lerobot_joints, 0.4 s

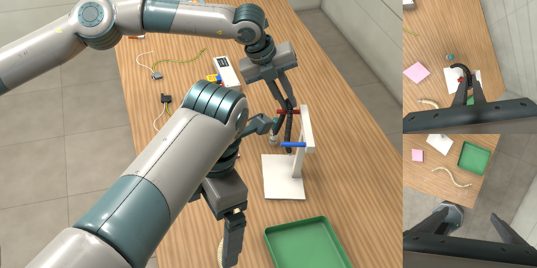R joints -21 138 40 101 -45 89 -144, 503 -331 361, 0 0 -100, 0 -100 0, 128. L joints 112 0 -119 40 -59 62 -81, 879 -12 232, 42 -20 -89, 79 -40 46, 14. Torso joints 567. Camera 316 -699 1009, 29 63 -72, 91 -42 0
{"right_j1.pos": -21.1, "right_j2.pos": 138.0, "right_j3.pos": 39.6, "right_j4.pos": 101.0, "right_j5.pos": -45.3, "right_j6.pos": 89.2, "right_j7.pos": -143.6, "right_grip.pos": 100, "left_j1.pos": 111.7, "left_j2.pos": 0.1, "left_j3.pos": -118.5, "left_j4.pos": 40.2, "left_j5.pos": -59.2, "left_j6.pos": 62.2, "left_j7.pos": -81.3, "left_grip.pos": 11, "t1.pos": 567.4}

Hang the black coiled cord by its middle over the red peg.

{"right_j1.pos": -21.1, "right_j2.pos": 137.9, "right_j3.pos": 39.6, "right_j4.pos": 101.0, "right_j5.pos": -45.3, "right_j6.pos": 89.2, "right_j7.pos": -143.7, "right_grip.pos": 100, "left_j1.pos": 111.4, "left_j2.pos": -0.1, "left_j3.pos": -118.6, "left_j4.pos": 40.0, "left_j5.pos": -59.3, "left_j6.pos": 61.9, "left_j7.pos": -81.3, "left_grip.pos": 7, "t1.pos": 567.4}
